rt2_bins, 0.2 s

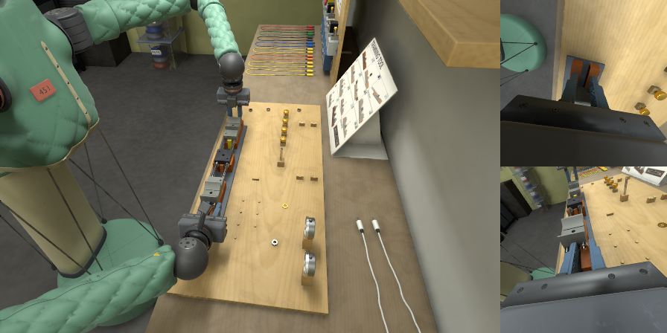R 664 -208 66, -1 95 -31, 100 1 0, 21. L 643 227 65, 0 0 -100, 100 2 0, 23. Base. Camera 867 -743 720, -13 73 -67, 99 15 -3

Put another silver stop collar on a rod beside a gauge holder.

0 138 117 136 114 129 128 206 128 128 128 128 128 128 202 128 128 128
